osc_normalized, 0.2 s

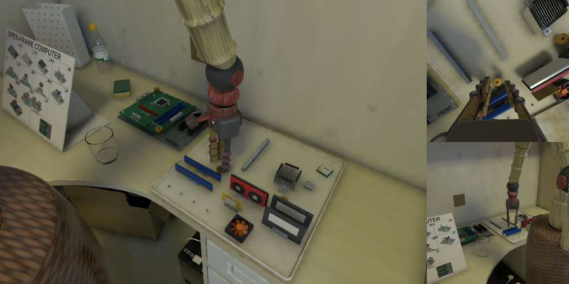R 491 -281 833, -1 1 -100, -77 -64 0, 36. Base. Camera -2 -407 1379, 70 21 -68, 29 -96 0

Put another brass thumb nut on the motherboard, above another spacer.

[-0.004, 0.000, -0.010, 0.000, 0.000, 0.000, 0.46, 0.000, 0.000, 0.000]
